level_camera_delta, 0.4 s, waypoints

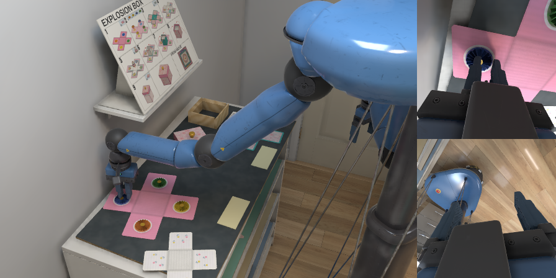R 607 915 1330, 0 100 0, 84 0 54, 94. L -276 973 1050, 0 100 0, 99 0 -15, 20. Base. Camera 1881, 1 58 82, 100 -1 0

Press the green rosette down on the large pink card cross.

R500500500 L572501518 B500500500
